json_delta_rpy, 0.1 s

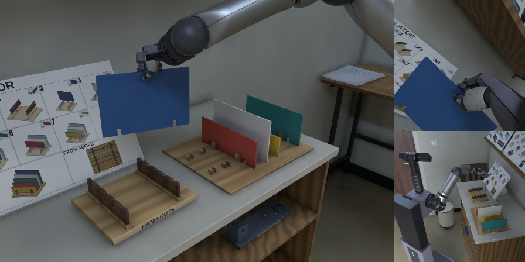R 670 -251 277, 34 -26 -91, 43 -81 39, 0, tips 16 44 99, 20 56 106, 6 55 106, -8 34 55. Base. Camera 506 524 524, 5 -90 -44, -100 -6 0

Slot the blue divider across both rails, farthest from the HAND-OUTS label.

{"arm": {"position": {"x": 11.7, "y": 11.2, "z": -8.5}, "rotation": {"roll": -0.2, "pitch": 0.1, "yaw": 2.4}}}
